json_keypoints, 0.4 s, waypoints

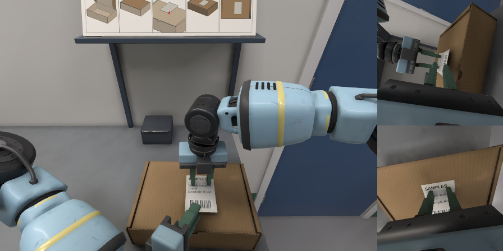R 498 -34 97, -1 0 -100, 3 -100 0, 31. L 396 -13 115, 86 -45 -22, -24 2 -97, 15. Base. Head 0 36. Camera 180 0 511, 81 0 -59, 0 -100 0
{"right": {"points": [498.5, -33.6, 216.9, 496.8, -8.1, 96.9, 498.4, -59.2, 96.9]}, "left": {"points": [292.2, 41.3, 141.2, 391.7, -12.8, 97.8, 400.0, -13.4, 131.9]}, "base": [0.0, 0.0, 0.000], "head": [0.000, 0.627]}

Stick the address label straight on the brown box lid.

{"right": {"points": [499.8, -33.9, 212.1, 497.8, -8.1, 92.1, 499.3, -59.3, 92.0]}, "left": {"points": [303.8, 77.9, 156.7, 404.1, 19.9, 120.4, 410.3, 19.6, 157.2]}, "base": [0.2, 0.0, 0.000]}
